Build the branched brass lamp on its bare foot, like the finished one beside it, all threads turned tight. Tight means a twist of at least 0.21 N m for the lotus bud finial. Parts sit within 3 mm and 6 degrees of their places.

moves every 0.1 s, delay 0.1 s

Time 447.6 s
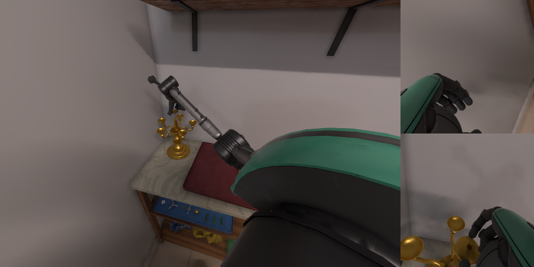C535 R465583416473595517548497588021t516522606i517572608m507545563r490543556l478542551e526574334 L415658232500600494569496427039t515480624i521426625m504426626r488425622l472424609e481599150 E454534

R516490507
R521493509
R523497510
R523498510
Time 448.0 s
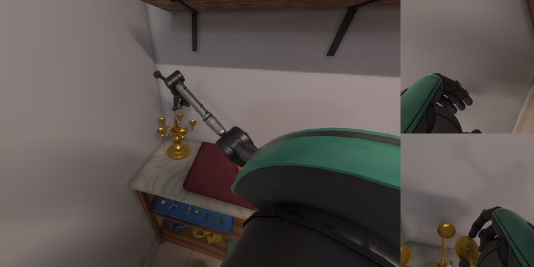C535 R472579419473595517548497588021t516522606i517572608m507545563r490543556l478542551e529572335 L415658232500600494569496427039t515480624i521426625m504426626r488425622l472424609e481599150 E454534

R519499508
R510499504
R503499501
hold
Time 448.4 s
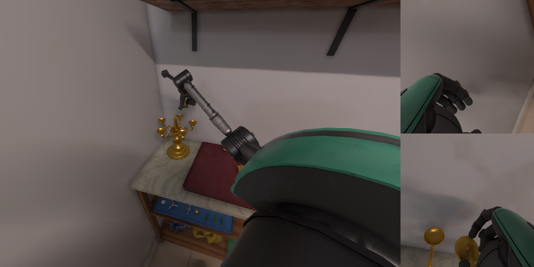C535 R479579422473595517547498588021t516522606i517572608m507545563r490543556l478542551e533572336 L415658232500600494569496427039t515480624i521426625m504426626r488425622l472424609e481599150 E454534

hold
R491500495500500499500
R481501491501500498500
R475502488501500497500
R474502488501500497500t502514496
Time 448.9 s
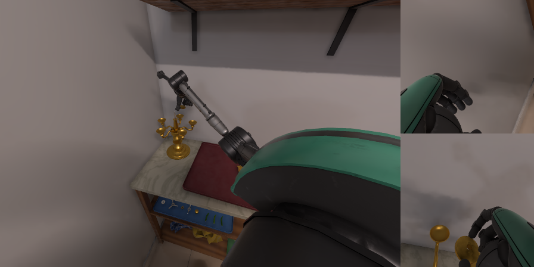C535 R474579420475595518547496588021t516522606i517572608m507545563r490543556l478542551e530572336 L415658232500600494569496427039t515480624i521426625m504426626r488425622l472424609e481599150 E454534

R477502489
R483501491501500499500
R491502495
R497504499
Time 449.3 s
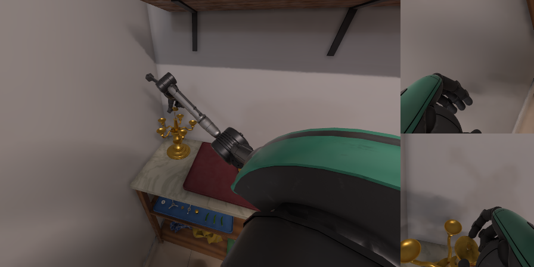C535 R465580416477595519547493588021t517522606i517572608m507545563r490543556l478542551e525573335 L415658232500600494569496427039t515480624i521426625m504426626r488425622l472424609e481599150 E454534

R500506500
R500506500
R500506500
R500507499
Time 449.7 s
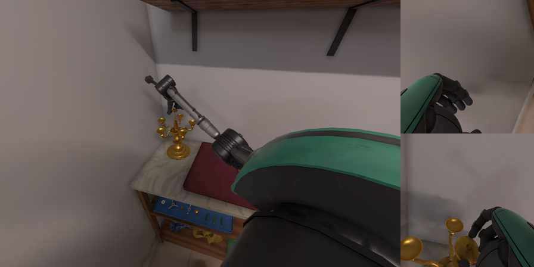C535 R465582416477595520547493588021t517522606i517572608m507545563r490543556l478542551e524574334 L415658232500600494569496427039t515480624i521426625m504426626r488425622l472424609e481599150 E454534

R500508500
R500507500
hold
hold
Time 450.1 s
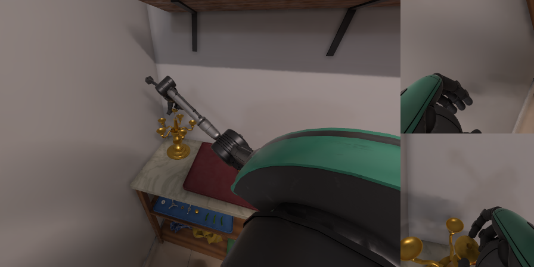C535 R465582416477595520547493588021t517523605i517572608m507545563r490543556l478542551e525574334 L415658232500600494569496427039t515480624i521426625m504426626r488425622l472424609e481599150 E454534

R500500500
R502493501
R508490505
R517490509e511493506
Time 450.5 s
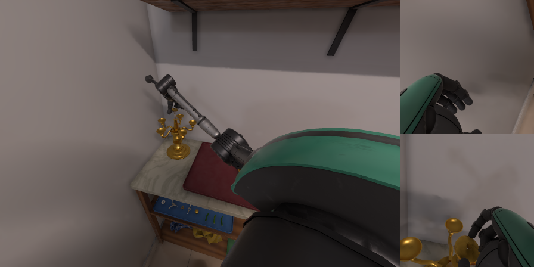C535 R466581416477595519547494588021t517523606i517572608m507545563r490543556l478542551e524573334 L415658232500600494569496427039t515480624i521426625m504426626r488425622l472424609e481599150 E454534

R523494511
R525496512
R523498512
R519498510
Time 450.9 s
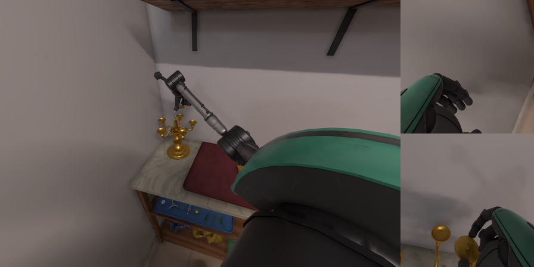C535 R475579421477595519547494588021t517523606i517572608m507545563r490543556l478542551e530572336 L415658232500600494569496427039t515480624i521426625m504426626r488425622l472424609e481599150 E454534

R511499505
hold
hold
R500499500
R498500499
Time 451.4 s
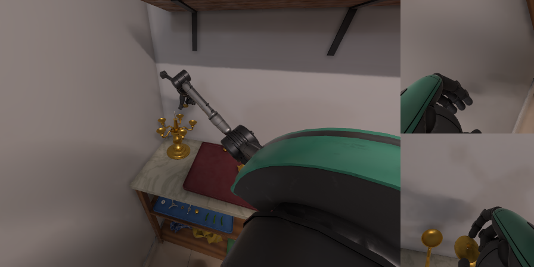C535 R479578423477595519547494588021t517523606i517572608m507545563r490543556l478542551e533571336 L415658232500600494569496427039t515480624i521426625m504426626r488425622l472424609e481599150 E454534

R491501495
R482501490501500502500
R477501488502500503500
R475502486
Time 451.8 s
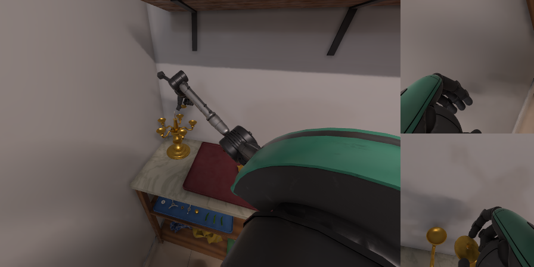C535 R476579421477595519547494588021t517523606i517572608m507545563r490543556l478542551e531572336 L415658232500600494569496427039t515480624i521426625m504426626r488425622l472424609e481599150 E454534

R478502488501500502500
R483502491501500502500
R491503495
R497504498
